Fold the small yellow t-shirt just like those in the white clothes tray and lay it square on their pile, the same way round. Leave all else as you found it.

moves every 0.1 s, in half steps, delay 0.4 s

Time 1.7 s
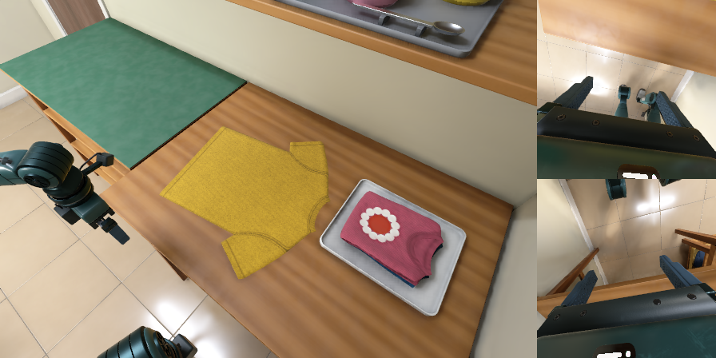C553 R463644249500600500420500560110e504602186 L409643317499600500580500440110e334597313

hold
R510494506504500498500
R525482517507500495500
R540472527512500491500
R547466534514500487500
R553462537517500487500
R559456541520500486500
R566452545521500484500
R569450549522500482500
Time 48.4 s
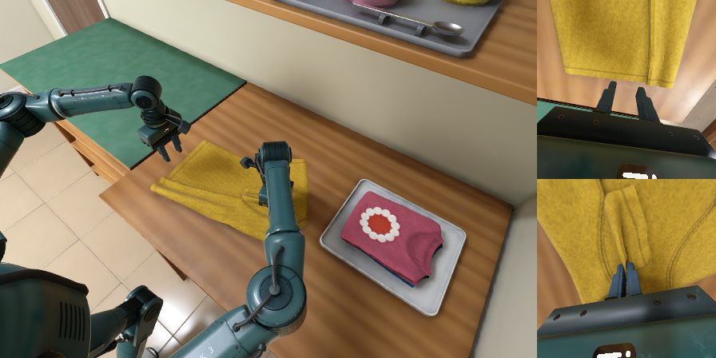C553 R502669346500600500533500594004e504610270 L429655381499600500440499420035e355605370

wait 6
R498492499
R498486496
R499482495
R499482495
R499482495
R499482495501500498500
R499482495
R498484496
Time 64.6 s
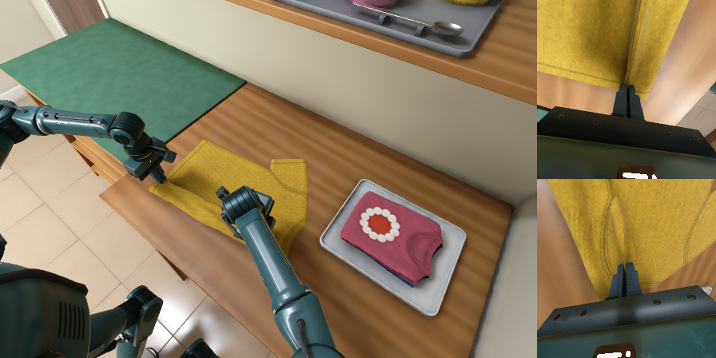C553 R495664329517594530539466585004e516606243 L420666366505600507448509415002e342611370

R491480488514500492500 L494490490513500494500
R490482485514500492500 L494490490513500494500e485490498
R492486486513500494500 L495492493511500493500
R493488489510500494500 L497494494508500493500
R496492495506500497500 L498498496
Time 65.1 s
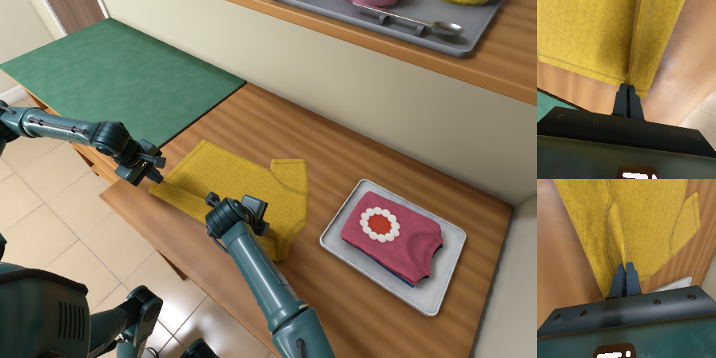C553 R493658327525587542536451580004e517605238 L419663365513597521450525417002e338610370

L498498499503500499500
R500500500
L500500500
hold
hold
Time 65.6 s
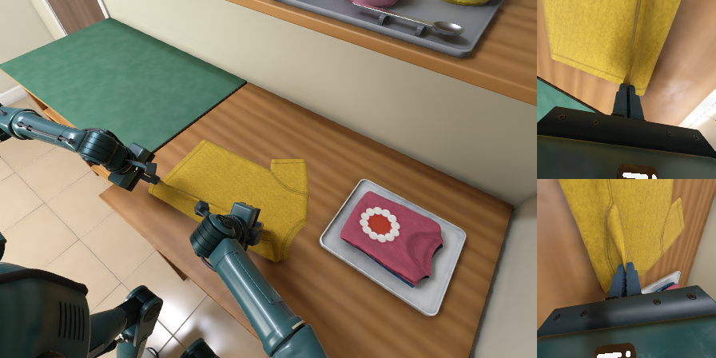C553 R491655324529582550533443575004e518605234 L418662363518594529451534419002e336609370

hold
R499506497497500501500 L499502497499500502500
R496514495495500504500 L497506494496500502500
R495518493493500505500 L496508491496500502500
R495518493493500505500 L496506491496500502500
R494518490491500504500 L495506488495500504500
R492518486490500506500 L494506487495500504500
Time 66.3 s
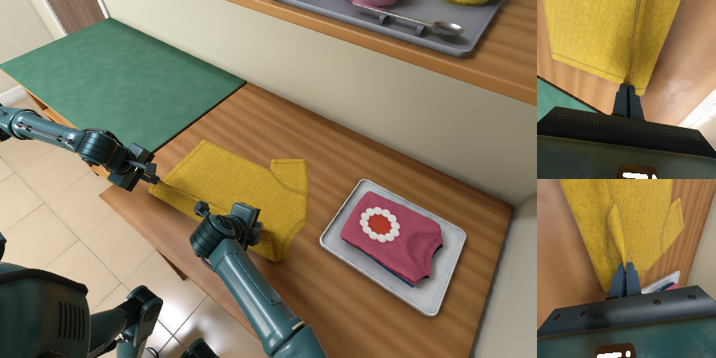C553 R491656323529583548533444576004e518605234 L418662363517594529451533419002e336609370

R490518485490500506500 L492508486496500502500
R489516482490502506500 L492506486495500501500
R489514480487500506500 L493506484495500501500
R489512480486500508500 L491504483495500504500
R489510480489500507500e500496500 L491504483495500504500
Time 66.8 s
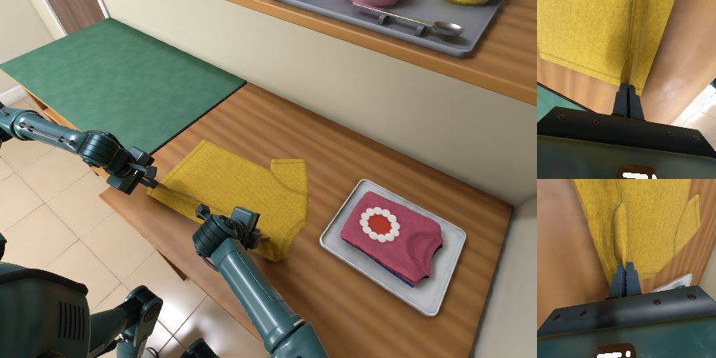C553 R489660321524588542536452580004e518607235 L416664360514596525450528418002e337609370

R487510479489500507500e499492497 L490504485495500501500
R488510477490500506500 L490504485495500501500
R489510480490500506500 L492504486495500504500e497498501
R490506481491500504500 L495500488495500504500
R489508482491500504500 L493504489
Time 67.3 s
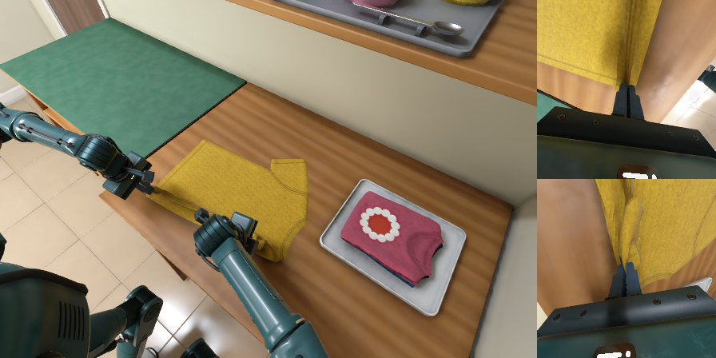C553 R486664315519593532539463584004e518606235 L414665356512597520449523417002e336610370

R490506485493500505500 L494504490496498502500
R492504486495500504500 L495504493496500502500
R496504491496500502500 L499502495
hold
L498500499
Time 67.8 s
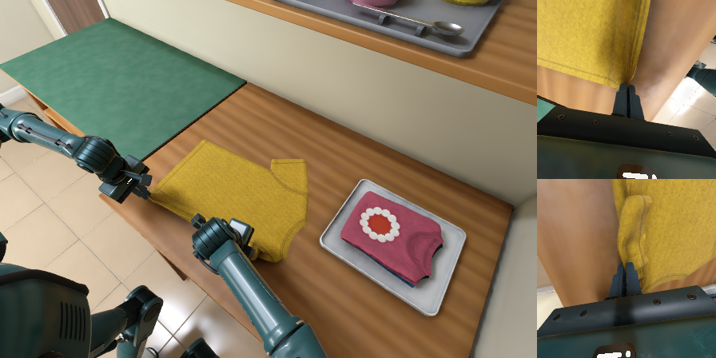C553 R483666310514596524540472587004e518606235 L412666352509598517449519416002e336610370

hold
hold
hold
hold
R503498506504500498500 L503498506497498501500
R506496513510500494500 L506496510495498501500
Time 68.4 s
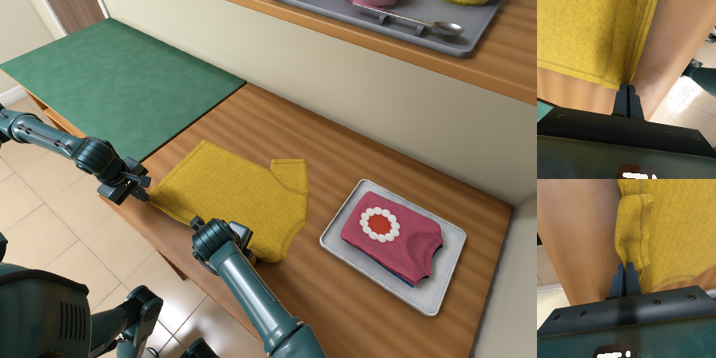C553 R482667309513597522541475588004e518606235 L411666351508598515449517416002e336610370

R509496517514500492500 L508496514495500501500
R511494518514500492500 L509494517495500501500
R513494521517500491500 L509494517494500503500
R514496524517502491500 L510496519494500503500
R514498524517502491500 L511498518493500505500
R514498524517500491500 L511500518491500504500
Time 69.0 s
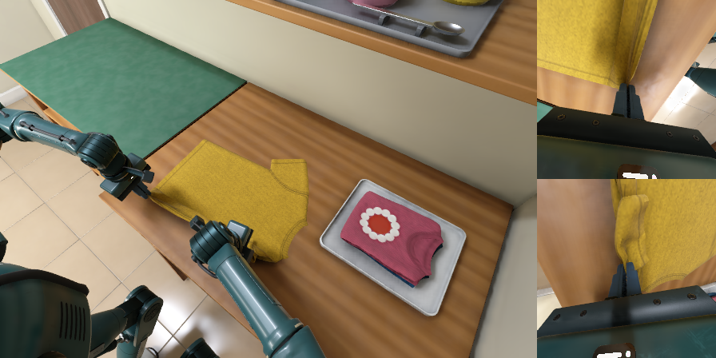C553 R484666312518594530539465585004e518607234 L413665354507599511449513415002e337610370

R515500522515498490500 L509500517491500504500
R513500521514500492500 L509500517493500505500
R511500520513500494500 L508502514493500505500
R512500516510500494500 L506502510494500503500
R507500508 L503500506
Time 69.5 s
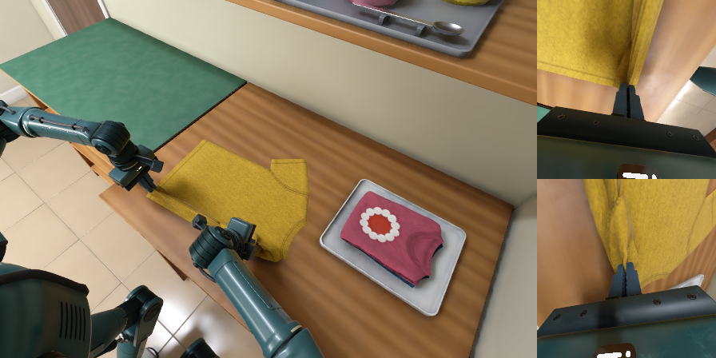C553 R488665318526586543536450579004e518608234 L415665359503600504449505414002e339610370

R502500504503500499500
hold
hold
hold
R497498494495500501500 L498500496499500502500
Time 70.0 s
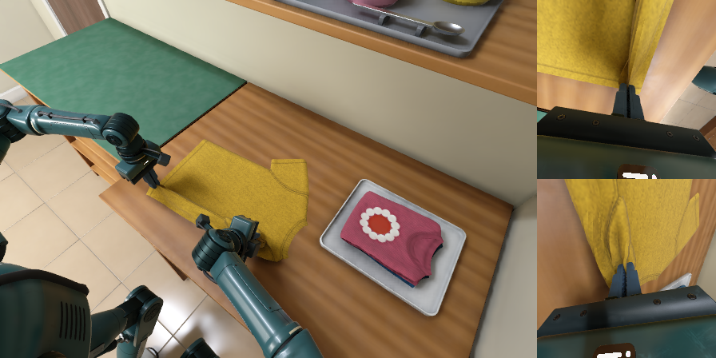C553 R490665322529582549534443575004e518610234 L417665361501600500449500414002e341610370

R493498489491500504500 L497500494
R490498485487500506500 L495500493
R488498484486500508500 L496498491
R489498482483500509500 L494498490
R488498481482500511500 L494498487501500503500
R488500481482500511500 L494500487
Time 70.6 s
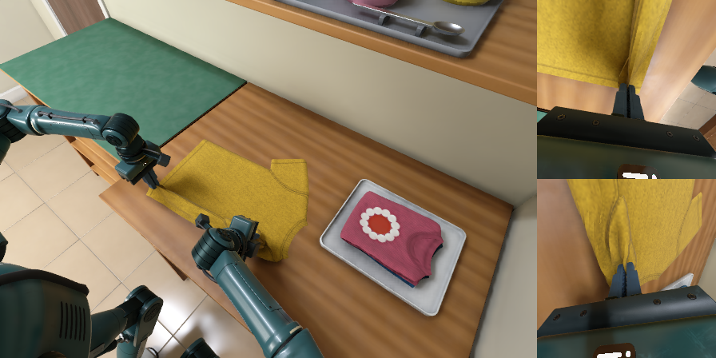C553 R489665320527585546535447577004e518609234 L416665360500600499448500414002e341610370

R489502480481500510500e498484508 L494500487
R489504480480500511500e498486508 L493502489
R489504480480500511500 L493502489
R489506482482500511500 L493502489
R492506486483500509500 L494502490
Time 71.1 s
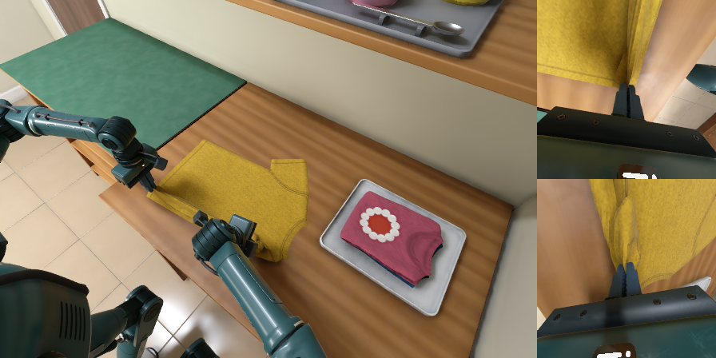C553 R486665315519593532539463584004e518606235 L415665357499600500449500414002e341610370

R492506486486500508500 L494502490
R494504487487500506500 L495502493
R496502491493500505500
hold
hold
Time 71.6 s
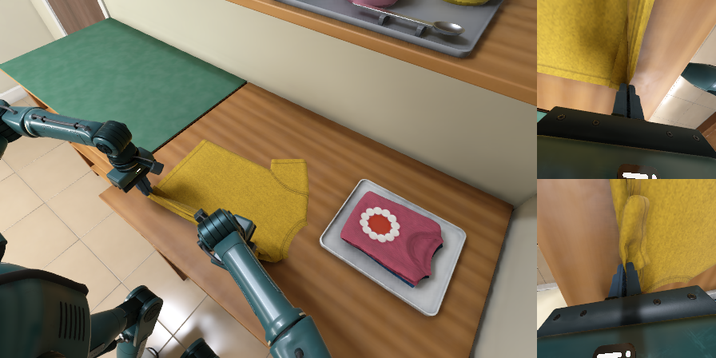C553 R483666311510598516541481589004e517605237 L413665354499600500449500414002e340610370

hold
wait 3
R500500500500500500510
R501500503500500500507
hold
R501502503498500499505
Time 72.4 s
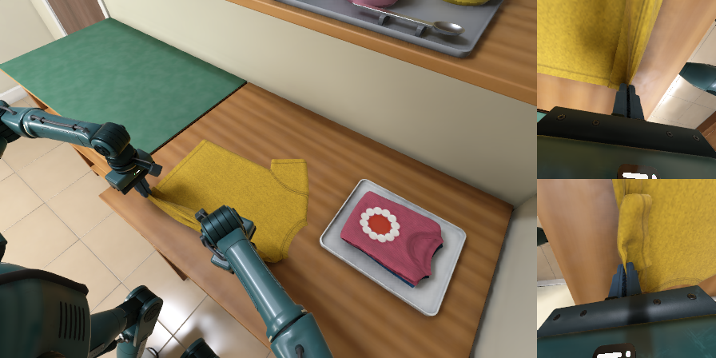C553 R483666309507599512542486590004e517606238 L412665354499600500449499414002e339610370

R502500501
R502500501
hold
hold
hold
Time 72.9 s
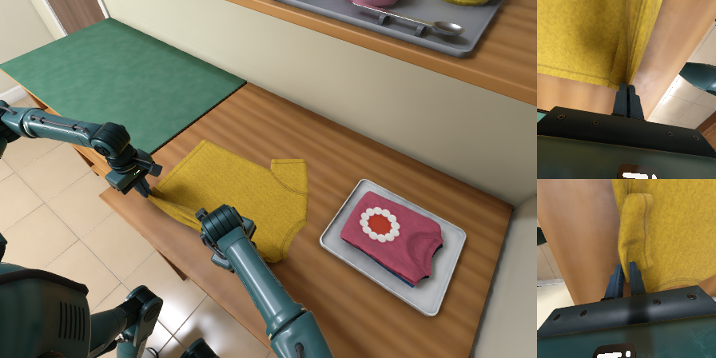C553 R483666310508599512542486590016e517606238 L412665354499600500449499414002e339610370

hold
R501492503496502502503
R502482504492502507505
R501474505489502507500
R500474507488502509500
R503474511484502512500
R505478515480502511504
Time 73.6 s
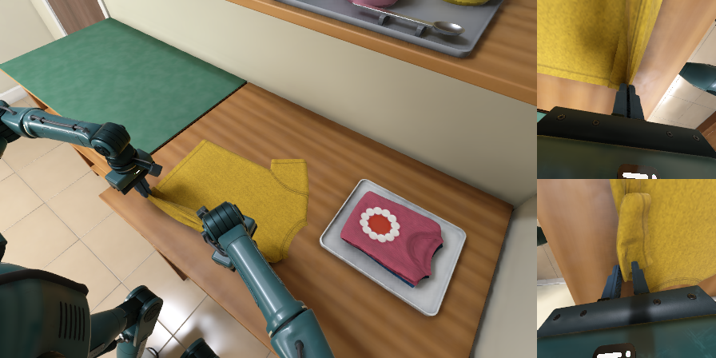C553 R483665310506599509543490590021e517605239 L412665354499600500449499414002e339610370

R505482519477502512500
R508486523473502515500
R510490527470504515500
R509496528470504515503
R507502527472502516500
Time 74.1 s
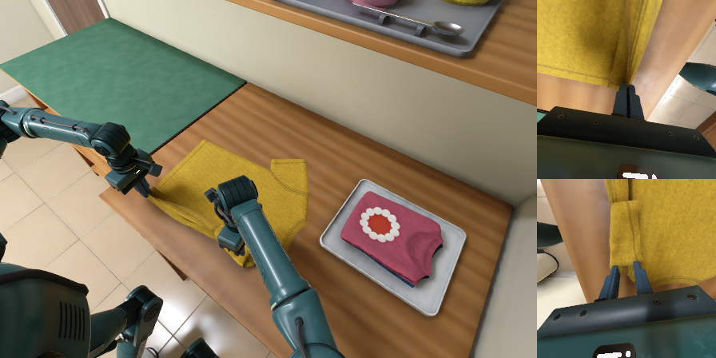C553 R484658313496600493545508589025e515603247 L412665354499600500449499414002e339610370

R507506525472502516500
R506508522470504515500e460506565
R504510521470504513500e453502565
R503512518472504512500e451504562
R501514514475502511500e450514559
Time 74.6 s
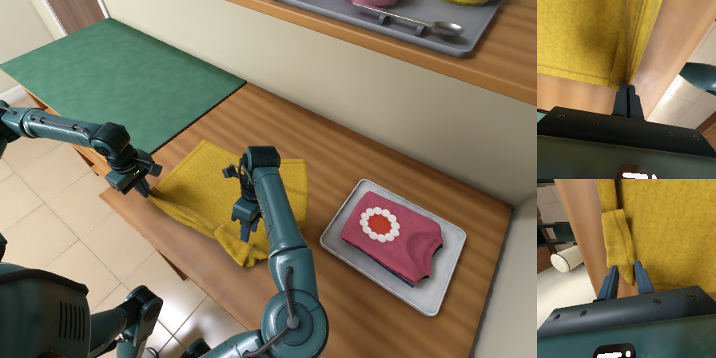C553 R486657321480592467543539582028e508605264 L412665354499600500449499414002e339610370

R499510509481502510500e454504548
R497508505483502509500e451488541
R501504505488502505500e447478544
R503500506
hold
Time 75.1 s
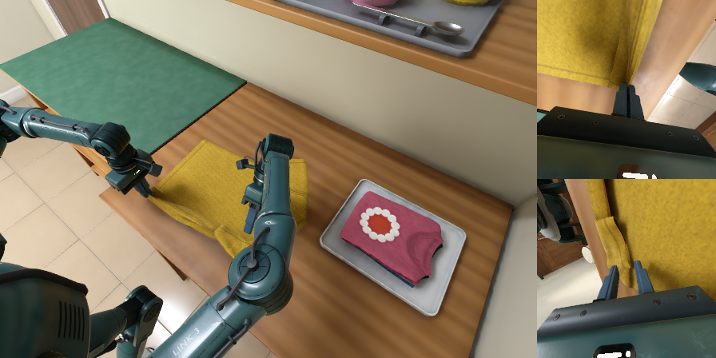C553 R487660325468578447539562568028e495607280 L412665354499600500449499414002e339610370

hold
hold
hold
hold
R500504500
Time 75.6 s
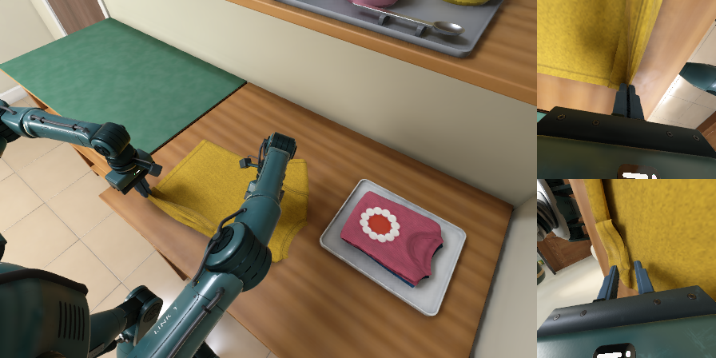C553 R487661326466575443538566565028e488604285 L412665354499600500449499414002e339610370

R498508499497500501497
R498512496
R497514494
R497514494
R498512496
R498512496
R498510496
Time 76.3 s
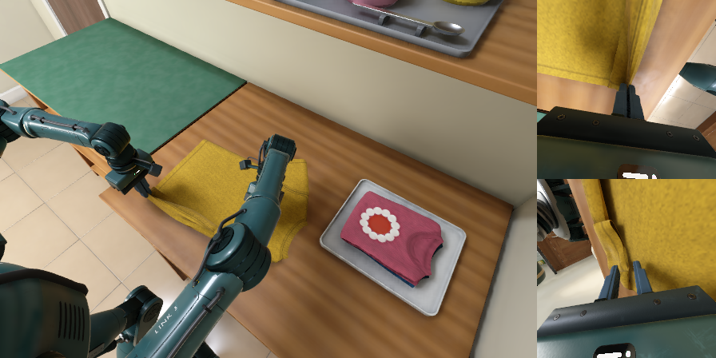C553 R487663325466574442538567564025e489606285 L412665354499600500449499414002e339610370

Re498496503
hold
hold
hold
R499502497
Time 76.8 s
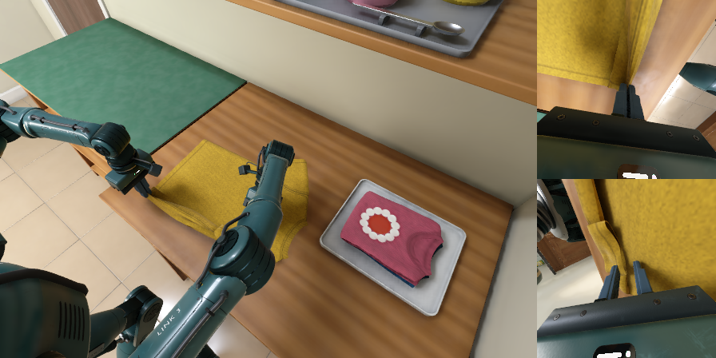C553 R486666324466574442538567564025e489606285 L412665354499600500449499414002e339610370

R497502494
R494502490
R494502490
R494502490
R493502489
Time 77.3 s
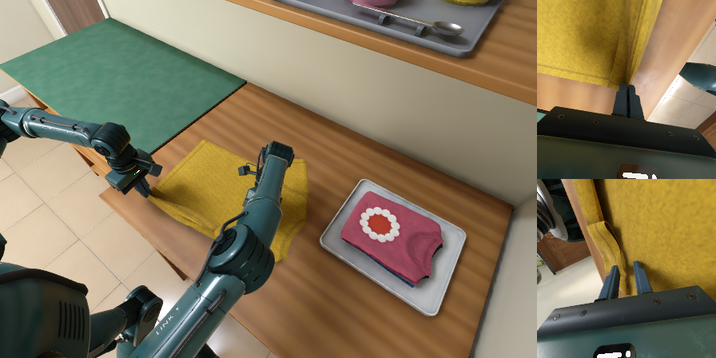C553 R486666323466574442538567564025e490605284 L412665354499600500449499414002e339610370

R494500487
R493500489
R494500490
R495500493
hold
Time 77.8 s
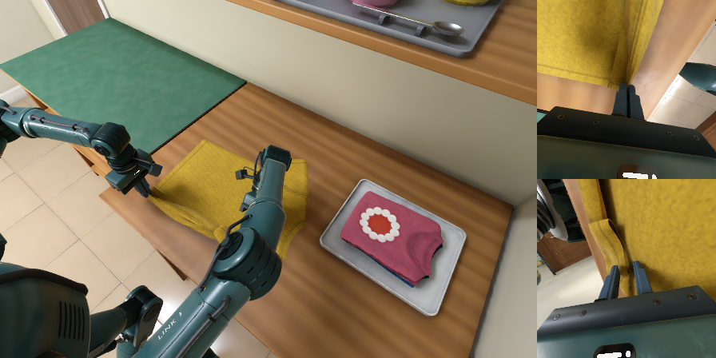C553 R484666320466574442538567564025e493602281 L412665354499600500449499414002e339610370

hold
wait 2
R500502500500498500496
R502502501501498498492
R502502501
R502502501500500500493
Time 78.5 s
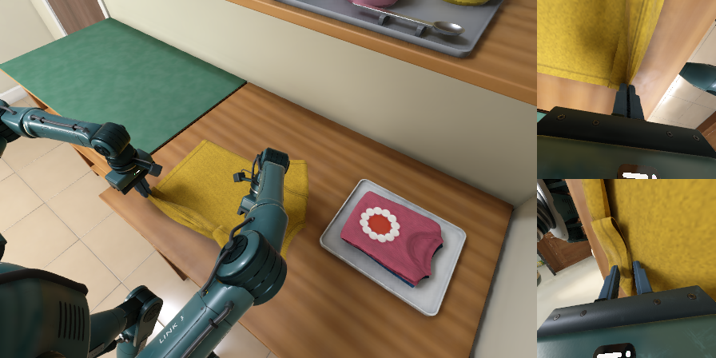C553 R483666319466574442538567564025e494601280 L412665354499600500449499414002e339610370

hold
R501502503500500500497
hold
R502502501
R502502501
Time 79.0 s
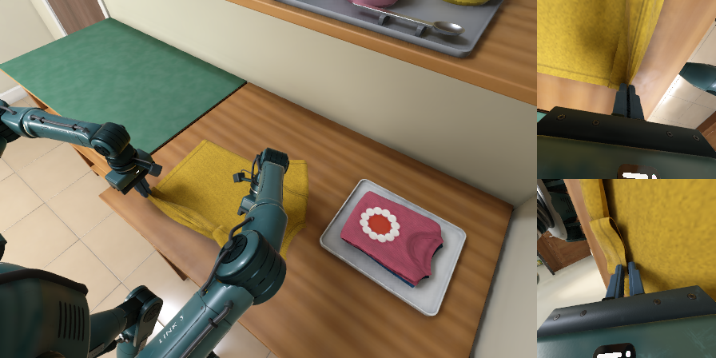C553 R483667319466574442538567564010e494601280 L412665354499600500449499414002e339610370

hold
R499502502
R500502500500500500495
hold
hold
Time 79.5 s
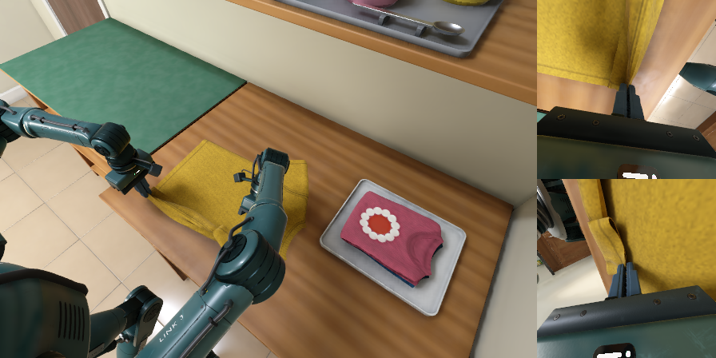C553 R483667320467574442538567564004e493602281 L412665354499600500449499414002e339610370

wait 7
R501492505503498499500 L502498501
R504486509507496500500 L504496505497500501500
R505482512509496501500 L505494507495500501500
R504482514509496501500 L506494510495500501500
R504482516509494501500 L506494510495502501500
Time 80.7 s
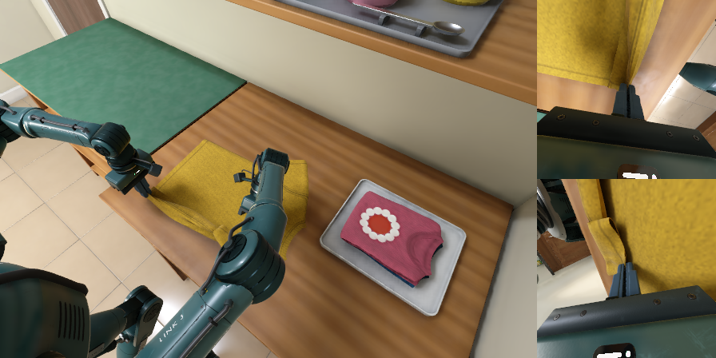C553 R483667320467575442538567564002e493601281 L412665354499600500449499414002e339610370

R506482517511492501500 L506494510
R508482518512492500500 L507494511496500502500
R510484519514492499500 L508494514494500503500
R511490525514490499500 L508496514494500503500
R513494526514490499500 L508500514493500505500
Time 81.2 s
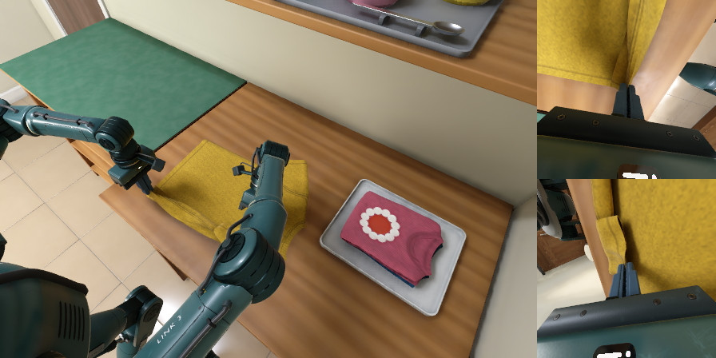C553 R485663323469579447534561571002e493598280 L414664356498600496448495415002e341610370

R514498529514488499500 L508502514493500505500
R515502530514488499500 L508502514494500503500
R515506530515488497500 L508502514494500503500
R515506530515490497500 L507504516493500505500
R515508527515490497500 L507506516493500505500
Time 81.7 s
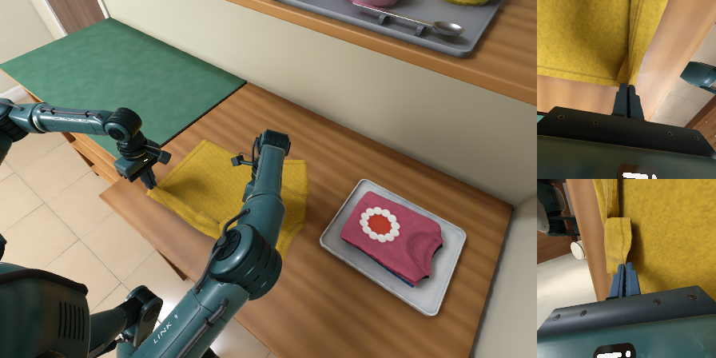C553 R488660329474586455528551581002e491597281 L416663360494599490448489415002e344610371

R515510527515488497500 L506508513493500505500
R513510526513488498500 L506508510493500505500
R513510526513490498500 L506508510494500503500
R512510523513490498500 L506508510494500503500
R511510520511490497500 L504508509494500503500e512496500
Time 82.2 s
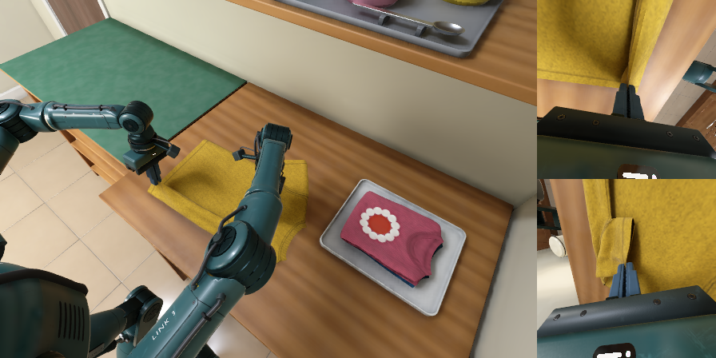C553 R492661337480592465520539590002e490599283 L418664363490598483449481416002e349611371

R510510519511492497500 L502508508494500503500e512496500
R509510517511492497500 L505506507494500503500
R509508517511492497500 L503506506494500503500
R508506514508494498500 L503506506496500502500
R505504507
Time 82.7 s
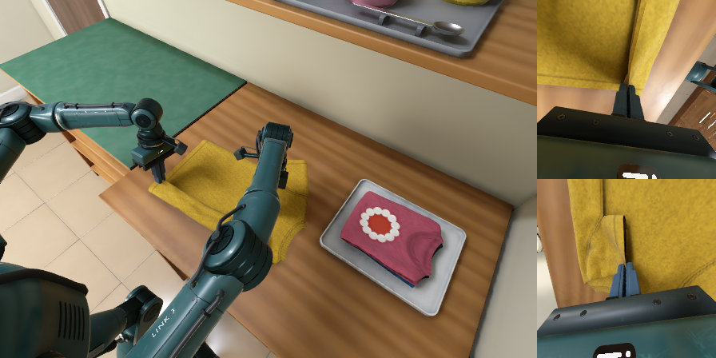C553 R495664343485595473512528595002e488601285 L420666366487597477450474418002e352612371

L500502500499500502500
L500500500
R499500502500498500500
hold
hold
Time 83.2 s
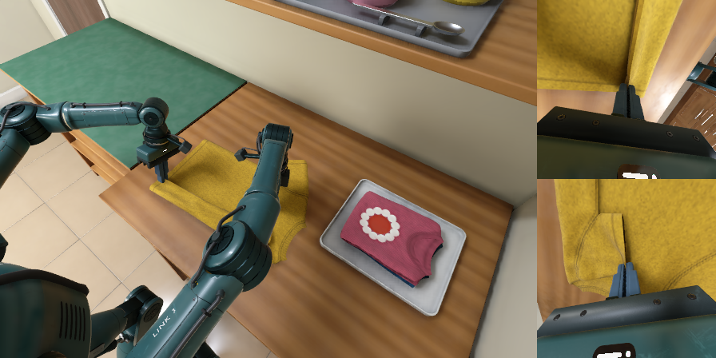C553 R497666346487597479508522597002e488602285 L420668367485595474450470419002e354613371

hold
R499502502504500498510 L502500501504500498510
R500502504506500497513 L502500504506500497513
R501500505509500496500 L503498506507500495500
R501502505509500496503 L503500506507500495507
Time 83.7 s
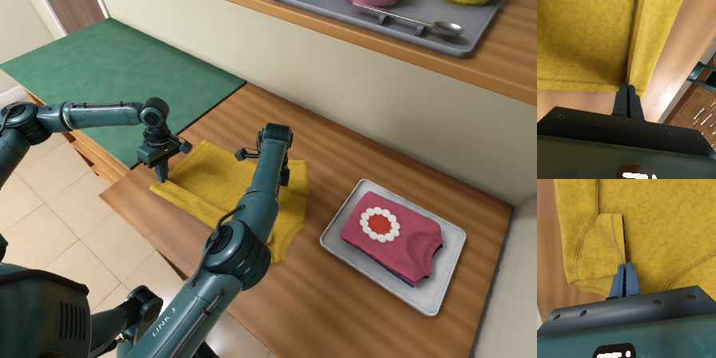C553 R497666346488597479507522597002e488602285 L420668367484595474450469419002e354613371

R501502505507500495500 L502500504507498495500
R501502505507500495504 L501500505509498496503
R501500505507500495500 L503500506509500496500
R501500505509502496500 L503498506507500495500
R502492508510508494500 L506490510507500495500
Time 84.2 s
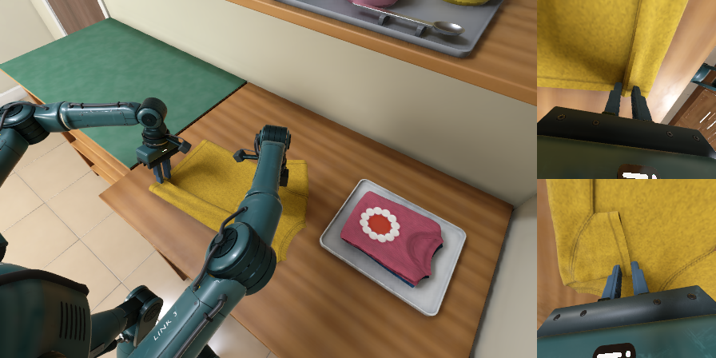C553 R497666348491598485508516598018e491599282 L421668368488597479449476417019e353612371

R504484509508514493500 L509482517509500496500
R506478510507516495500 L511478520509500496500
R506478510509516496500 L510480522507500495500
R506478510510518494500 L510480522507500495500
R506478510510518494500 L510478522509500496500
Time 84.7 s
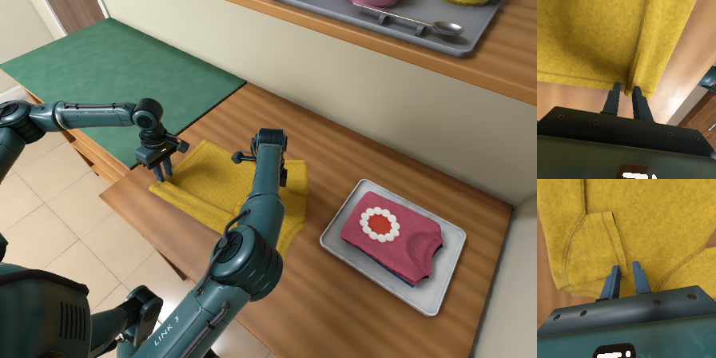C553 R497665349496600493512507599022e492595279 L422666371492599486449484415022e351611371

R506478510509516496500 L510478522509500496500
R506478510507516495500 L511480520507500495500
R506480510508518493500 L510480519507500495500
R506480510507516495500 L509480521507500495500
R504488505505510499500 L506486513506500497500
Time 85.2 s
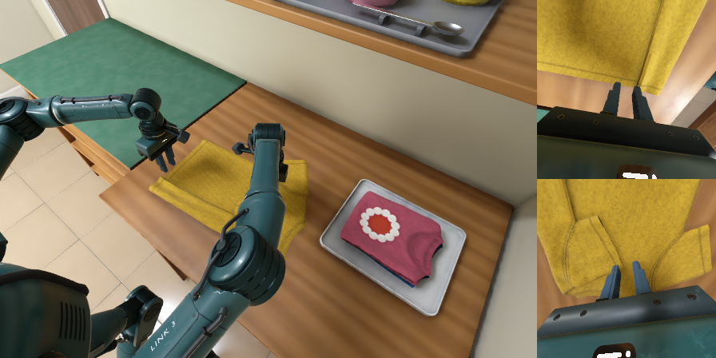C553 R499659352500600502528498596022e493591277 L425661376496600494449493414022e352608371

hold
R500500500
hold
B501500501
B509499507
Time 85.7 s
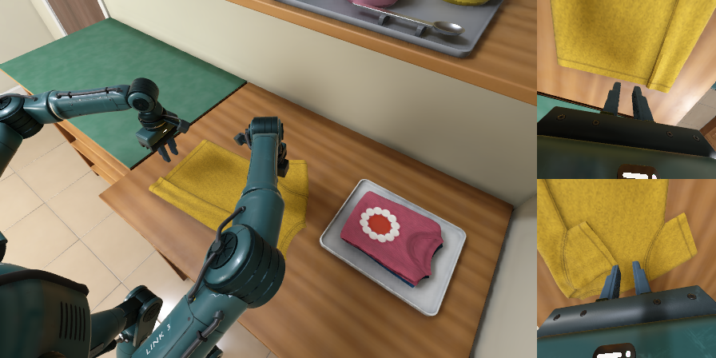C553 R500655354504600507540492591022e493588276 L427656381500600500449500414022e353607370

B524499517
B540498527
R502504504 B550498534
L501502503 B552498535
B545498531
B532498522
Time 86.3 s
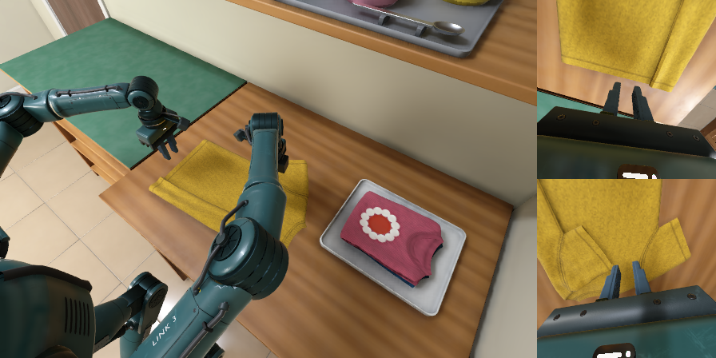C553 R501655362504600508537491593022e497588287 L427656386500600501451501413022e353607376

B514499511
hold
hold
hold
hold
